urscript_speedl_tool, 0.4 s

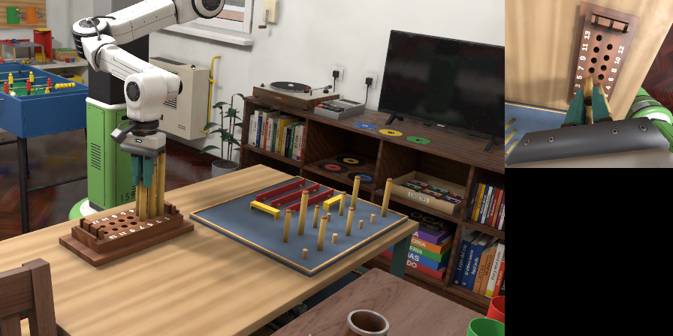R -224 505 1265, 0 100 -1, -95 0 32, 16. Base. Camera 658, 3 33 94, 100 -8 0

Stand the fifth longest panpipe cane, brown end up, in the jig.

speedl(in_tool([0.000, -0.001, -0.001, 0.00, -0.01, 0.00]), a=5)
rq_move(170)
set_base([0.000, 0.000, 0.000])
